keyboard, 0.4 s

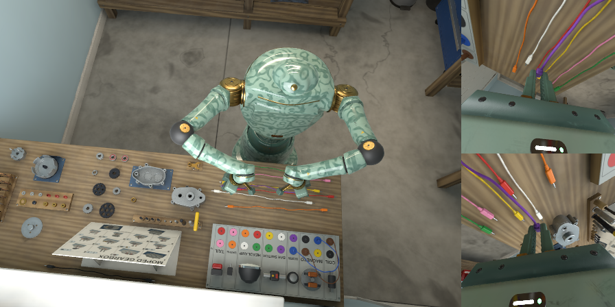R -18 1383 343, -39 92 -3, -36 -18 -91, 11. L 333 1384 318, 37 92 -10, -17 17 97, 11. Base. Camera 1477, 0 94 34, 100 -1 0

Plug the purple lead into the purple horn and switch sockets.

R> d48 r22 s52 k8 e7 l12 x11 L> a7 r21 s38 k6 q7 j13 x11
